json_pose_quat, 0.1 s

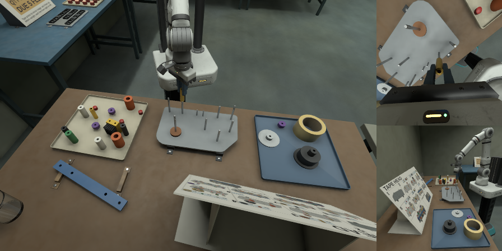R 394 -56 178, 0 0 -100, -88 -48 0, 17. Base. Camera 980 -186 721, -59 16 -79, 24 97 2
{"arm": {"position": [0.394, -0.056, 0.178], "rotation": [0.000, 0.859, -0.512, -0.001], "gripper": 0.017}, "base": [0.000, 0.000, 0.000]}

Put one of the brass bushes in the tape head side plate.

{"arm": {"position": [0.395, -0.056, 0.175], "rotation": [0.001, 0.859, -0.512, -0.001], "gripper": 0.000}}
